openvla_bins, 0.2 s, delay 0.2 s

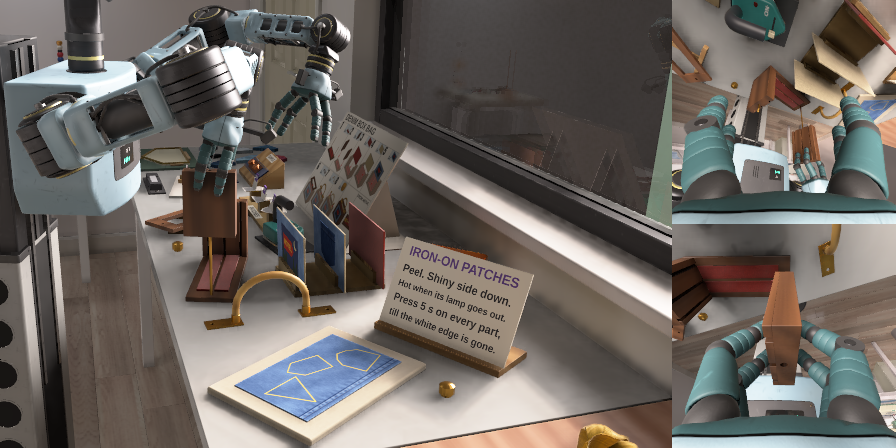R -226 -74 1376, -29 91 31, 1 32 -95, 21, tips 19 -19 131, 19 18 131, -19 18 130, -19 -19 131. L -81 -194 1625, -31 95 -1, 74 24 -63, 112, tips 19 67 131, 19 -67 131, -19 -66 131, -19 66 131. Base. Camera 603, 3 -95 -32

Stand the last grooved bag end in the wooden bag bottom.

127 153 137 128 128 128 14 128 128 128 128 128 128 128 128 128 128 128 128 128 128 128 128 128 128 255 128 128 128 128 128 128 128 128 128 128 128 128 128 128 128
